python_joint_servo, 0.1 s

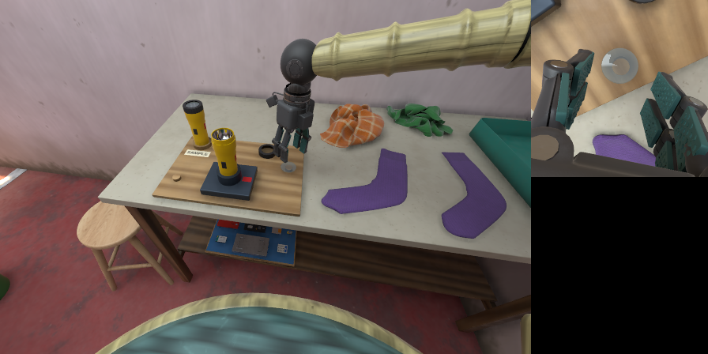R joints 123 29 68 112 -64 -76 31, 628 6 95, -1 1 -100, 69 -73 -1, 60. Torso joints 436. Camera 130 11 486, 69 10 -72, 14 -99 0
arm.servo_j([2.143, 0.498, 1.192, 1.956, -1.121, -1.318, 0.547])
arm.gripper.move(0.060)
torso.move(0.436)

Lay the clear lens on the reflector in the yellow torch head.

arm.servo_j([2.128, 0.493, 1.172, 1.969, -1.148, -1.289, 0.559])
